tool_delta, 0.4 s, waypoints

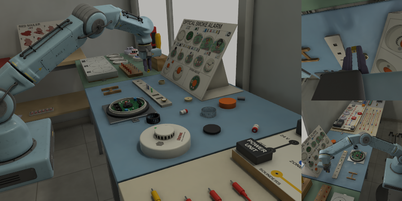R -49 321 1192, 0 100 0, 91 0 42, 11. Base. Camera 384, -4 38 92, 100 9 0

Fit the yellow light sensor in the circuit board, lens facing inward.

R450466490500499566497 B500499500
